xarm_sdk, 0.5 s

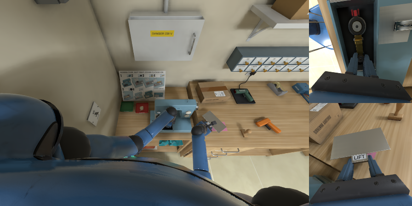R 506 -303 922, 56 -52 -65, -68 -73 0, 44. L 461 -4 864, 0 0 -100, 100 -3 0, 20. Base. Head 15 57. Camera 98 17 1744, 52 14 -84, 25 -97 0
right.set_servo_cartesian([506.1, -302.6, 922.2, -179.8, -49.8, -43.0])
right.set_gripper_position(394)
left.set_servo_cartesian([461.1, -4.5, 863.5, -180.0, 0.2, 88.6])
left.set_gripper_position(178)
base.move(0.0, 0.0, 0.0)
head.move(14.7, 57.4)

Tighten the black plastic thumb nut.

right.set_servo_cartesian([505.8, -302.3, 922.8, -179.8, -50.0, -43.0])
right.set_gripper_position(304)
left.set_servo_cartesian([461.0, -3.6, 863.2, -180.0, 0.2, 82.1])
left.set_gripper_position(314)
head.move(14.6, 57.4)
